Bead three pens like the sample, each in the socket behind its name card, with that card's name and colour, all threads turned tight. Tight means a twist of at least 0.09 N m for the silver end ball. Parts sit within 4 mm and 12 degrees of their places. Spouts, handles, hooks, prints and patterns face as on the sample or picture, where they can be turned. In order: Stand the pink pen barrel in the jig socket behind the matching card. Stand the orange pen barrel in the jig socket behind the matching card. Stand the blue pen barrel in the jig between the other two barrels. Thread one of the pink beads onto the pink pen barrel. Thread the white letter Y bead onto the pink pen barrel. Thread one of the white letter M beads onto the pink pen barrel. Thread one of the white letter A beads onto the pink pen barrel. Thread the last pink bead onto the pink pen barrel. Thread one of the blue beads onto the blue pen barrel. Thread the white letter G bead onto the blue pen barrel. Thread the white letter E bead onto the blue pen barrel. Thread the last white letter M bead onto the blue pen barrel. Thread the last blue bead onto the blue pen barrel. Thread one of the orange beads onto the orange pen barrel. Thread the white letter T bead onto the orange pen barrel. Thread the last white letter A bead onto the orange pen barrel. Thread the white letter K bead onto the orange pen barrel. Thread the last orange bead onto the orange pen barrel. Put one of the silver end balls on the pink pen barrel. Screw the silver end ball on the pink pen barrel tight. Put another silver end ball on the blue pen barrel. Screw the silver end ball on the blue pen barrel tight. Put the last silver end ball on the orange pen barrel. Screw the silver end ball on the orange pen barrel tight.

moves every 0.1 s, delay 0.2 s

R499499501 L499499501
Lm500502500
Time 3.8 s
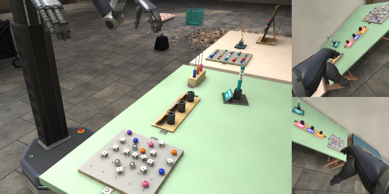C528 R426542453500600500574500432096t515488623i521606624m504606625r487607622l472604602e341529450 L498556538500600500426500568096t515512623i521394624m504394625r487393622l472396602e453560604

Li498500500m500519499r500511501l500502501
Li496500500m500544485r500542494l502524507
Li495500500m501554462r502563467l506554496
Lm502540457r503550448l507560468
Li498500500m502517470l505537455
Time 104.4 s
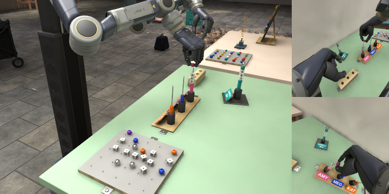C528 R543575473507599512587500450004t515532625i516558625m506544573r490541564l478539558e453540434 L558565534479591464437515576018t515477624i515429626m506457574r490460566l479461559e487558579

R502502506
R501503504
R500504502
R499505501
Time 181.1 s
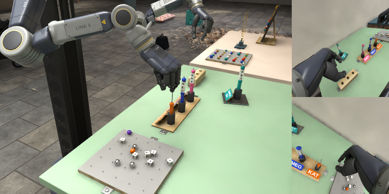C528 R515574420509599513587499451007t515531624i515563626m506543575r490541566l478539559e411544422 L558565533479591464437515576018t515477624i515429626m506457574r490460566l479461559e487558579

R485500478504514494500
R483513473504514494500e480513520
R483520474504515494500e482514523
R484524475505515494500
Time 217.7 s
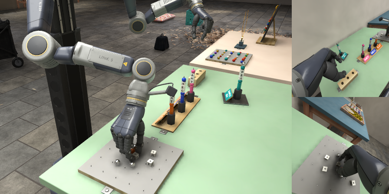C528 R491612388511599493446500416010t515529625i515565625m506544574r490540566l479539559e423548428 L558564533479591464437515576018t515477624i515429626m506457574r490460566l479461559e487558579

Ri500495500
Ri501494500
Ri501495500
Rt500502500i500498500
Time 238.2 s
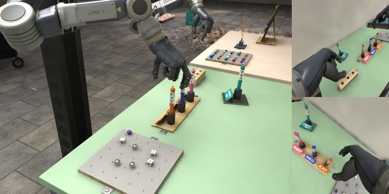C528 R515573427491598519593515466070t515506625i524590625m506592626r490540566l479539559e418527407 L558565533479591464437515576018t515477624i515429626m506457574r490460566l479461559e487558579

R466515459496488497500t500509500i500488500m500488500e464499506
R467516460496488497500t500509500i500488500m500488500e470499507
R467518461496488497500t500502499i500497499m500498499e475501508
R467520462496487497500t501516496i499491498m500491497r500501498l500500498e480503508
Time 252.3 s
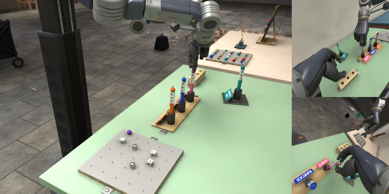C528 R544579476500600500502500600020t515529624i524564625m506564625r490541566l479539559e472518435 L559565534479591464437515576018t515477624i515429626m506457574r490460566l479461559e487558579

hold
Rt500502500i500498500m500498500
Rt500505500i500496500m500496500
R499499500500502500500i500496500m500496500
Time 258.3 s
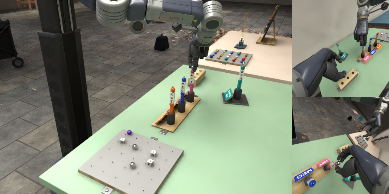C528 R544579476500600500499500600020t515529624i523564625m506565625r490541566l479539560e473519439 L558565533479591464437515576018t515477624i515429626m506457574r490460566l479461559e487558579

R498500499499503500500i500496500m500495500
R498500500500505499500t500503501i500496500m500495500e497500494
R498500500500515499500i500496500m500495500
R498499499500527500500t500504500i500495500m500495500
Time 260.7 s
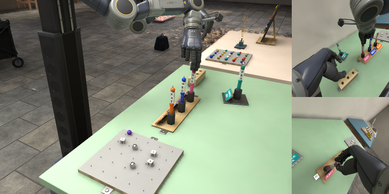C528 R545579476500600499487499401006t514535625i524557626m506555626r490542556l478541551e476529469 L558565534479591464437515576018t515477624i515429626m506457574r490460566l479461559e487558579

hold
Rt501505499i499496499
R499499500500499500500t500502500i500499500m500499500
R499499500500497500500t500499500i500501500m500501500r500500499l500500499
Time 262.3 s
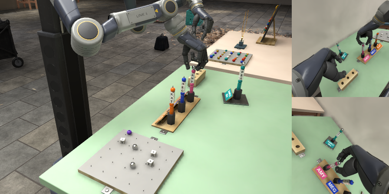C528 R544579476500600499600500494021t514529625i524565625m507565625r490541564l478540558e453541437 L558565534479591464437515576018t515477624i515429626m506457574r490460566l479461559e487558579

R500499498500455500500l501500501
R500499499501456501500
R500498499501455501500
R499498499500452500500
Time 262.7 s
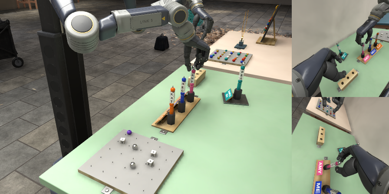C528 R544579475500600499580501560021t514529625i524565625m507565625r490540566l479539560e453536429 L558565534479591464436515576018t515477624i515429626m506457574r490460566l479461559e487558579

R499498500501451499500
R499498501501457500500
R499498501500466500500
R499499500500480499500
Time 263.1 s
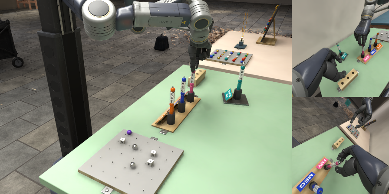C528 R544579475500600500523500597021t514529625i524565625m507565625r490541566l479539560e465527433 L558565533479591464437515576018t515477624i515429626m506457574r490460566l479461559e487558579

hold
R498499499
hold
Rt501506499i500496500m500495500
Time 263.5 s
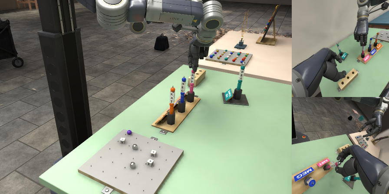C528 R544579476500600500499500600021t514529625i524565625m507565625r490541566l479539560e473521439 L558565534479591464436515576018t515477624i515429626m506457574r490460566l479461559e487558579

R499500500500501500500t501507499
R498500500500502500500i500495500m500495500
R498499500500503500500t500504500i500495500m500494500
R498499499500505500500t500501500i500495500e497500495
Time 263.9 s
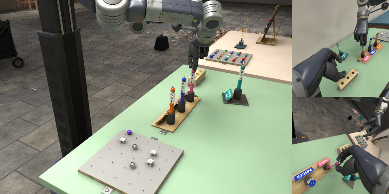C528 R544579476500600500500500600012t515534624i524561625m507560625r490541566l479539560e473521439 L558565534479591464437515576018t515477624i515429626m506457574r490460566l479461559e487558579

R498500499500515500500t500498500i499495500m499500499e488507487
R498500500500527500500i499495500
R497500499500539500500t500502500i499500500m500497499
R497500500500546500500t501507498i500499499m500495499r500500498l500500499
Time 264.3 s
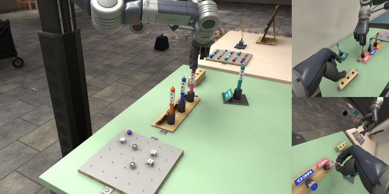C528 R544579475500600500517501599009t515533624i524556626m506558625r490541566l479539560e470523436 L558565534479591464437515576018t515477624i515429626m506457574r490460566l479461559e487558579

R498499501500548500500t500506499r500500497l500500497e467532498
R498499501500547499500t500506498i500498499e473533510
R499499500500547499500i499498499m500495498r500500497l500500497
R499499501500547500500t501507498i499498499m500494498r500500497
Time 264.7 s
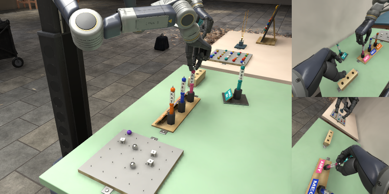C528 R544579476499600499574501567007t515534624i524555625m506558626r490541564l479539558e456534430 L558565533479591464437515576018t515477624i515429626m506457574r490460566l479461559e487558579

R499499500500548500500t501508498i499498499l501501498
R499499500500550500500r500500497l501501498
R499499500500552500500t501509497m499494497l501501498
R500500500499553500500r500500497l500500498
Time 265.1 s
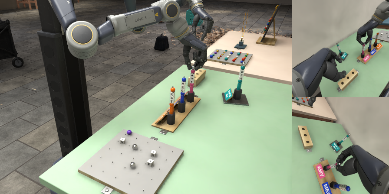C528 R544579476500600501600500493007t515534624i523555625m507557626r490540560l479540555e451545439 L558565534479591464437515576018t515477624i515429626m506457574r490460566l479461559e487558579

R500500500499554500500e532490531
R499499500499554501500t500508498r499501498l500501498
R499499499499554501500
R499499500499554500500
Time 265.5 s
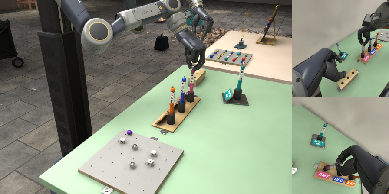C528 R544579476500600501572500431006t516535624i523555625m506557625r491540558l479540553e458544449 L558565534479591464437515576018t515477624i515429626m506457574r490460566l479461559e487558579

R498499501500550500500r500501499l500501499
R498499501500541500500
R498499500500530500500
R498499499500515500500
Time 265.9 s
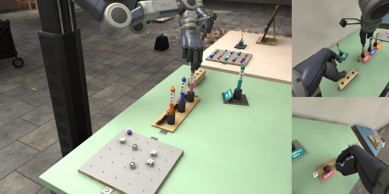C528 R545579476500600500505500400006t515534624i523555625m506557625r490542556l478542551e472534466 L559565534479591464437515576018t515477624i515429626m506457574r490460566l479461559e487558579

hold
hold
hold
R499499500500499500500t500505499i500499500m500496499r500501500
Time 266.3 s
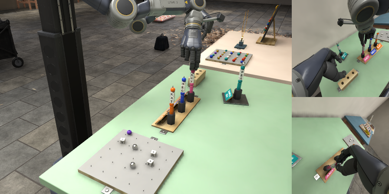C528 R544579476500600500485500401006t515534624i523555625m506557625r490542556l478542551e476529472 L558565534479591464437515576018t515477624i515429626m506457574r490460566l479461559e487558579

R499499500500496500500t500501500i500499500m500499500r500501500
R498499500500486500500t500499500i500501500m500501500r500499500e494509486
R498499499500475500500t500498500i500503500m500502500r500499500
R498500499500465500500t500497500i500504500m500504500
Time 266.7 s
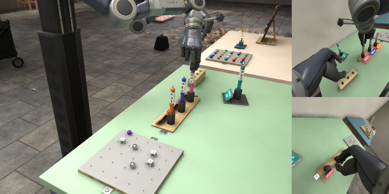C528 R545579476500600500494500400008t515533625i523555625m506558626r490542556l478542551e475530470 L558565534479591464436515576018t515477624i515429626m506457574r490460566l479461559e487558579

R498499499500457500500t500495500i500507500m500506500r500500501l500499501
R497499499500453500500t500497499i500506500r500498503
R497500500500453500500t500499500r500499506l501498505e470517465
R498500500500453500500i500502500r500499504l500499504
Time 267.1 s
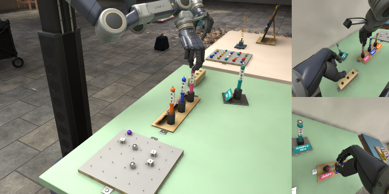C528 R544579476500600500544500410018t515529625i523561625m506563626r490541557l478541551e468538460 L558565534479591464437515576018t515477624i515429626m506457574r490460566l479461559e487558579

R498499500501452500500r500500503l501498504
R498499500501452500500r500500502l501498503e475507472
R499499499500453500500r500500502l501499503
R499499499500453500500r500500502
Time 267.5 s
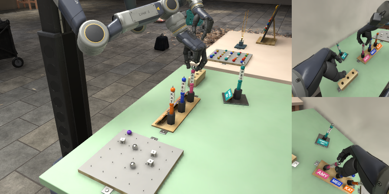C528 R544579476499600500595501470020t515529625i523564625m506565626r490540562l479539557e453545443 L558565534479591464436515576018t515477624i515429626m506457574r490460566l479461559e487558579

R499499499501453500500r500500502e495489476
R499500498501453500500r500500502l500501501
R499499498500452500500
R500499499501452500500
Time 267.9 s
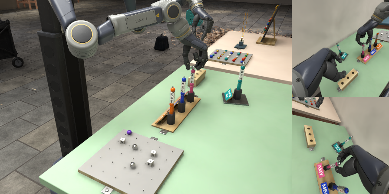C528 R544579476499600499595501531020t515529625i523564625m506565626r490540565l479539559e450543435 L558565534479591464436515576018t515477624i515429626m506457574r490460566l479461559e487558579

R500499499501452500500
R500498500501452500500
R499498500500454500500
R499498500500460500500
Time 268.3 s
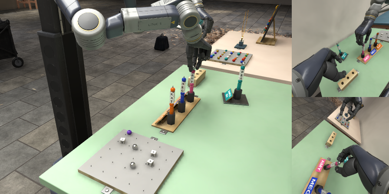C528 R544579475500600499552501586020t515529625i523564625m506565626r490540566l479539559e457534432 L558565533479591464437515576018t515477624i515429626m506457574r490460566l479461559e487558579

R499498501501469500500
R498498501501483500500
R498499500500494499500
hold
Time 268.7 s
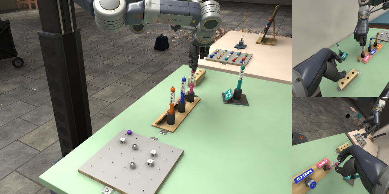C528 R544579476499600500501500600020t515529625i523564625m506565626r490540566l479539559e471524439 L559565534479591464437515576018t515477624i515429626m506457574r490460566l479461559e487558579

hold
hold
hold
R498500500500501500500t500506500i500497501m500494500
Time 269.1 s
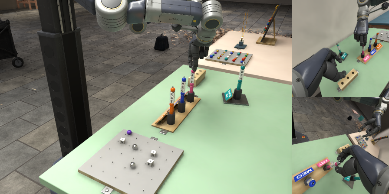C528 R544579476500600500499500600020t515529625i523564625m506565626r490540566l479539559e473523440 L558565533479591464437515576018t515477624i515429626m506457574r490460566l479461559e487558579

R498499499500502500500
R498499499500503500500t500506500i500496500m500494499
R498499500500505500500t500505500i500494500m500494500
R498500500500515500500i500494500m500496500
R498500499499527500500t500502499i500499499m500499499e477516482
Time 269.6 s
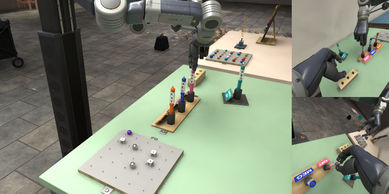C528 R544579476500600500503500600010t515535625i524560626m506559626r490540566l479539559e471524439 L558565534479591464437515576018t515477624i515429626m506457574r490460566l479461559e487558579

R498501499499538500500t500508498i499499499m500498498r500500499
R498501499500546500500t501512496i499497498m500495497r500500497l500500497
R498499501501549499500t502510497e466531498
R498499501501549499500r500500497
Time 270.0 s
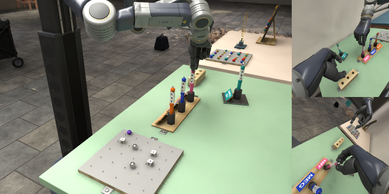C528 R544579475500600499538501593008t515535625i524559625m506558626r490540566l479539559e463530433 L558564534479591464437515576018t515477624i515429626m506457574r490460566l479461559e487558579

R499499501500549500500r500500497l501501498
R499499501500549500500l501501498
R499499501500550500500t500508497i499495498r500500497l501501498
R499499500500551500500l500500498
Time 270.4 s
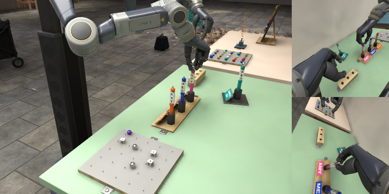C528 R544579476499600500594501535007t516537625i524559625m507557625r491540561l479540555e450543436 L558565534479591464437515576018t515477624i515429626m506457574r490460566l479461559e487558579

R499500500499553500500i499495499r500501497l500500498
R499500500499554500500
R500499500499554500500i499496499l500501498
R500499500499554501500t501509497r499501499e536483533
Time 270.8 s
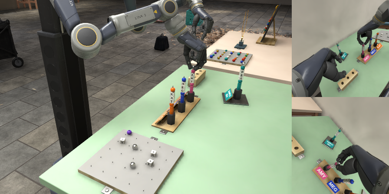C528 R544579476500600501595500470007t515536624i524559625m507557625r491540559l479540553e452546444 L558565534479591464437515576018t515477624i515429626m506457574r490460566l479461559e487558579

R499499500499554501500
R499499500499553500500
R498499501500548500500r500501499l500501499
R498499500500540500500
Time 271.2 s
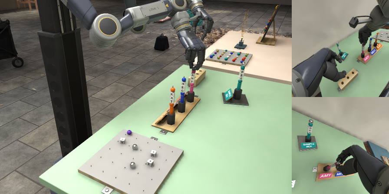C528 R544579476500600500545500411007t515536624i523559625m507557625r490541557l479541551e466540459 L558565534479591464436515576018t515477624i515429626m506457574r490460566l479461559e487558579

R498499500500527501500
R498499500500512500500
R498499499500503500500
R498499499
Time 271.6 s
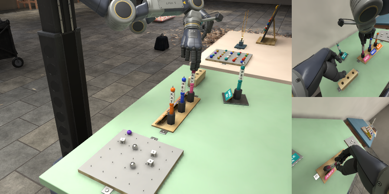C528 R545579476500600500486500401007t515536624i523559625m507557625r490542556l478542551e476529473 L558565534479591464437515576018t515477624i515429626m506457574r490460566l479461559e487558579

hold
hold
R499499500500499500500t501504499i500498499m500498499
R499499500500496500500t499500500i500499500m500499500
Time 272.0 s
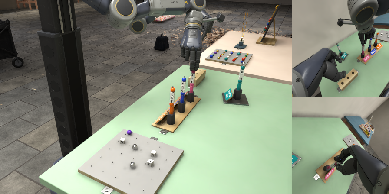C528 R544579476500600500485500401007t515536624i523559625m507557625r490542556l478542551e476529473 L558565533479591464437515576018t515477624i515429626m506457574r490460566l479461559e487558579

R498499499500486499500t500498500i500502500m500502500
R498499499500475499500t500498500i500503500m500503500e486518477
R498500499500465500500t500497500i500504500m500504500
R498500499500457501500t500496500i500504500m500506500r500499502l500499501
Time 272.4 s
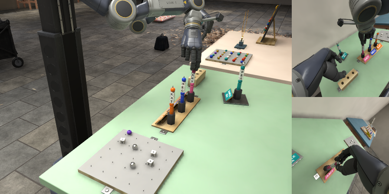C528 R545579476500600499494499400009t515534625i524560626m507558626r490542556l478542551e475531471 L559565534479591464436515576018t515477624i515429626m506457574r490460566l479461559e487558579

R497500499500453500500r500497503l501497503
R497499500501452500500t500498500r500499506l500499504e470519465
R498499500500453500500r500500504l500499503
R499499500500453500500r500500503l500499505
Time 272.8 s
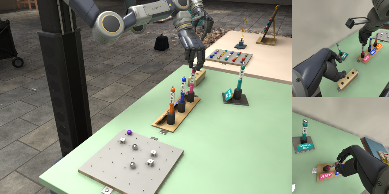C528 R544579476500600499552500415018t515531624i524564625m507564625r490541558l478541552e464541457 L558565534479591464437515576018t515477624i515429626m506457574r490460566l479461559e487558579

R498499500500453500500t500499500r500500502
R498499499500452500500r500500502l501499504e481501474
R498500499500452500500r500500502
R499499498501453500500r500500502
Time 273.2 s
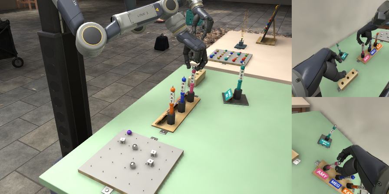C528 R544579476499600499595500469020t515530624i524565625m507565625r490540563l478539558e453546445 L558565534479591464437515576018t515477624i515429626m506457574r490460566l479461559e487558579

R499499499501453500500r500500502
R499499498501452500500
R499499498500452500500
R500499499500453500500
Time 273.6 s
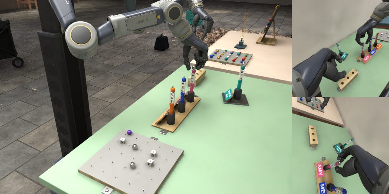C528 R544579476500600499592501539021t515529624i524565625m507565625r490540565l479539560e450543435 L558565534479591464436515576018t515477624i515429626m506457574r490460566l479461559e487558579

R500499500500452500500
R499498500501453500500
R499498501501460500500
R499498501501469500500
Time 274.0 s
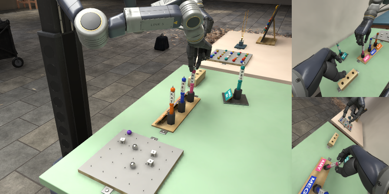C528 R544579475500600499544501590021t515529624i524565625m507565625r490540566l479539560e461533434 L558565533479591464437515576018t515477624i515429626m506457574r490460566l479461559e487558579

R498499500500483500500
R498499500500494499500
hold
hold
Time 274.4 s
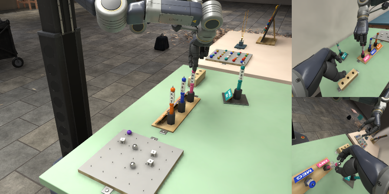C528 R544579476500600500499500600021t515529624i524565625m507565625r490540566l479539560e473523441 L559565534479591464437515576018t515477624i515429626m506457574r490460566l479461559e487558579

hold
hold
R499500500500501500500t500505500i500495500m500495500
R498499499500503500500
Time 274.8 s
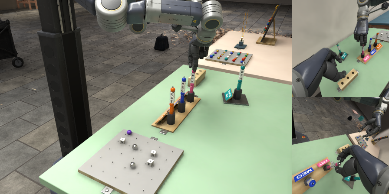C528 R544579476500600500499500600021t515529624i524565625m507565625r490540566l479539560e473523441 L558565534479591464437515576018t515477624i515429626m506457574r490460566l479461559e487558579

R498499499500503500500t500505500i500494500m500495500
R498499499500504500500t500505500i500494500m500494500
R498500500500515500500i500494500m500494500e488508488
R498500500499527500500t500499500i500494500m500500499
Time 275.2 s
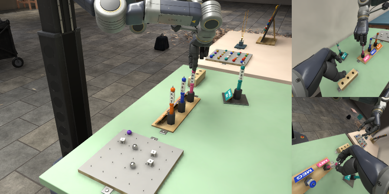C528 R544579475500600500503500600011t515534625i524559626m507560626r490540566l479539560e472524441 L558565534479591464437515576018t515477624i515429626m506457574r490460566l479461559e487558579

R497501499499538500500t500503499i500498499m499497498
R497501499500546500500t501509498i499498499m499495498r500500499l500501499
R498499501501549499500t501512497i499498499m499493498r500500497l500500497e466532499
R499499501501549499500i499498499l501500497
